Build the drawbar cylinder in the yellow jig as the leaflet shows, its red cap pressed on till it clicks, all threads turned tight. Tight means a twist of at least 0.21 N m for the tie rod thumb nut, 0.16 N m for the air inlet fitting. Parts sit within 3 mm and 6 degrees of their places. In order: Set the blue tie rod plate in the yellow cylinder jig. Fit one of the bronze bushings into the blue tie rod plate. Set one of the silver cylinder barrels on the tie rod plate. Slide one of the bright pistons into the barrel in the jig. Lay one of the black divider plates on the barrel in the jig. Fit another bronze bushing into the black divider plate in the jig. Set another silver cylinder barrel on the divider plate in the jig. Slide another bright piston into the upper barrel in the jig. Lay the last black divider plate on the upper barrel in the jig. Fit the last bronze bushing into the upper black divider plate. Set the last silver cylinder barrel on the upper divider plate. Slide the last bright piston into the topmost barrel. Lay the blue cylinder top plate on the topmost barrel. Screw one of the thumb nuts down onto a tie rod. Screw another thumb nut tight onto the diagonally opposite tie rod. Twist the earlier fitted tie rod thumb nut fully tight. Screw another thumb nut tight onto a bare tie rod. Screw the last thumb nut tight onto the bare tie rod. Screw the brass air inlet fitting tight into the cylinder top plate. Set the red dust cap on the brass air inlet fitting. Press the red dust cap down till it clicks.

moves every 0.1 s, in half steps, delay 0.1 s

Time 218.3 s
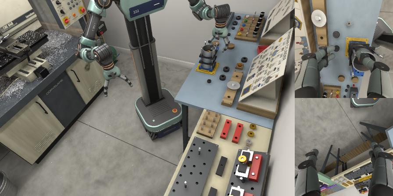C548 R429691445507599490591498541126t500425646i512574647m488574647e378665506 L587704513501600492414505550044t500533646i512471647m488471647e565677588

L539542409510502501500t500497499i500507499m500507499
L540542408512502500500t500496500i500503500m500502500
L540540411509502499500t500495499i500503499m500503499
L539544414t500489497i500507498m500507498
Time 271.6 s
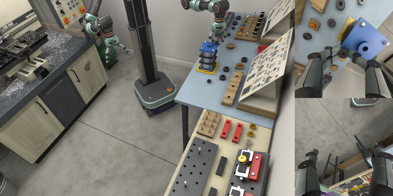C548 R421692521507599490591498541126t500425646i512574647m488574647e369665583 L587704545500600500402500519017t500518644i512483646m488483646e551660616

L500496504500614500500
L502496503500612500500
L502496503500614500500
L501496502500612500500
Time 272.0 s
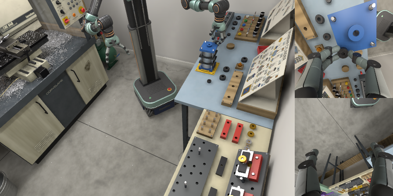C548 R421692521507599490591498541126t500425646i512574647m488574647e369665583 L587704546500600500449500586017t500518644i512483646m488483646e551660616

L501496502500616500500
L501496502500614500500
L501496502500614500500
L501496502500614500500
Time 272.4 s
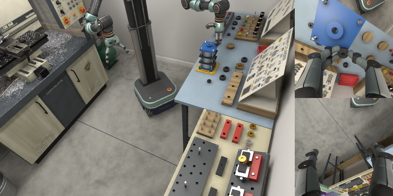C548 R421692521507599490591498541126t500425646i512574647m488574647e370665583 L588704546500600500540500592017t500518644i512483646m488483646e551660616

L501496502500614500500t500480491i500516494
L501496502500614500500
L500496500502616499500
L498496501502614499500
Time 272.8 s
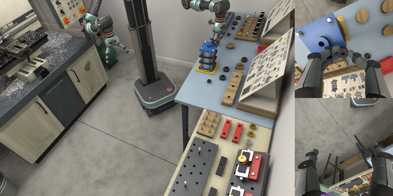C548 R421692521507599490591498541126t500425646i512574647m488574647e370665583 L588704545500600500594500533017t500518644i512483646m488483645e552659616

L498496501500616500500
L498496501500612500500
L498496501500612500500
L498496501500614500500
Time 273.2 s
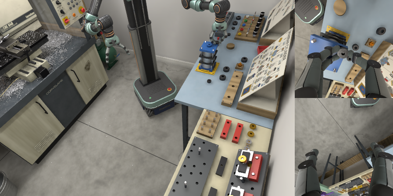C548 R421692521507599490591498541126t500425646i512574647m488574647e369665583 L588704545500600500588500452017t500518644i512483646m488483646e552659615

L498496501500590500500
L499496503500546500500
hold
hold
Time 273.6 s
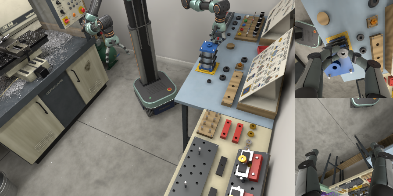C548 R421692521507599490591498541126t500425646i512574647m488574647e369665583 L588704545500600500561500421017t500518644i512483646m488483646e552659615

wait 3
L499494503
hold
hold
Lt500490496i500508497m500508497
Lt500501500i500501500m500501500
Lt500501500i500499500m500499500
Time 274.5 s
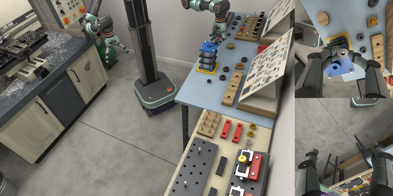C548 R421692521507599490591498541126t500425646i512574647m488574647e369665583 L588704545500600500561500421020t500519645i512482646m488482646e551659615

Lt500502500i500498500m500498500
hold
hold
L500498504500476500500
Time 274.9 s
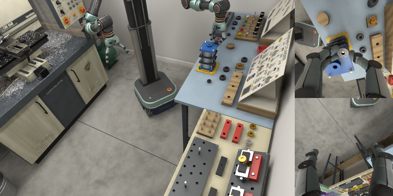C548 R421692521507599490591498541126t500425646i512574647m488574647e370665583 L588704545500600500561500421023t500521645i512480646m488480646e552659615

L500498504500432500500
L500500504500398500500
L500500504500386500500
L500498504500384500500
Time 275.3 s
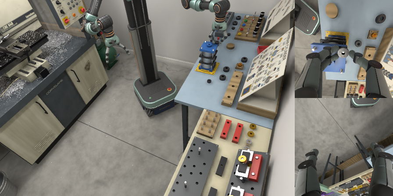C548 R421692521507599490591498541126t500425646i512574647m488574647e370665583 L588704545500600500596500473024t500521645i512480646m488480646e552659615

L501498506499386498500
L500498504499386498500
L499498505500386500500i500499500
L498498504498386501500
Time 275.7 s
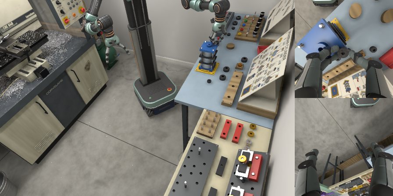C548 R421692521507599490591498541126t500425646i512574647m488574647e370665583 L588704546500600500579500561024t500521645i512480646m488480646e552659615

L499498503498386501500
L500498504500384500500
L499498505500386500500
L498498504500388500500t500501500m500499500
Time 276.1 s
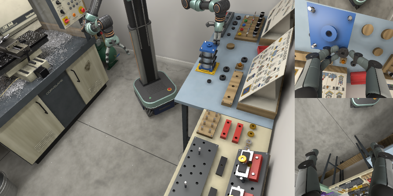C548 R421692521507599490591498541126t500425646i512574647m488574647e370665583 L587704546500600500507500600024t500521645i512479646m488480646e552660616

L497498502500386500500
L498498501500384500500i500499500
L498498501500386500500t500501500
L499498503500388500500m500499500
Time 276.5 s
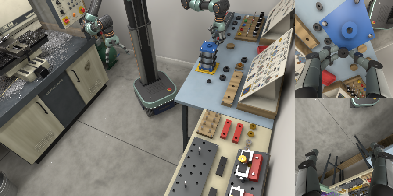C548 R421692521507599490591498541126t500425646i512574647m488574647e370665583 L587704546500600500430500572026t500522645i512478646m488479646e551660616

L499498503500388500500t500501501m500499501
L498498501499388498500
L498498501499384498500
L498500501500384500500
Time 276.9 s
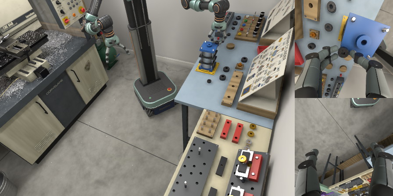C548 R421692521507599490591498541126t500425646i512574647m488574647e370665583 L587704545501600500400501508028t500523646i512478646m488478647e551660616

L501498502500384500500
L503498501500386500500
L501498502500386500500
L501498502499388498500
